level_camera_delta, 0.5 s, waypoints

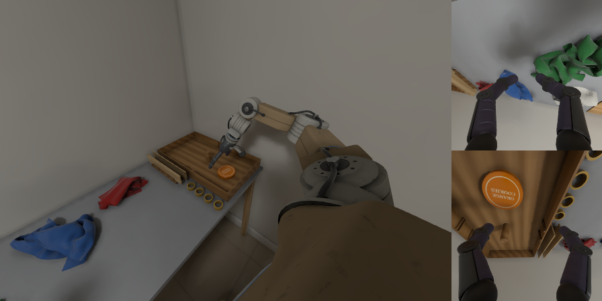R -29 459 577, -37 91 20, -58 -6 -81, 116, tips 0 -67 146, 0 66 147. L -464 443 -31, -11 89 44, -66 27 -70, 30, tips 0 24 146, 0 -23 146. Base. Head -52 35. Camera 1401, 0 57 82, 100 0 0

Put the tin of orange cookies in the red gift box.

R540560563495504483501t500500500i500500500 L500500500500500500501t500500501i500500500 B500500500
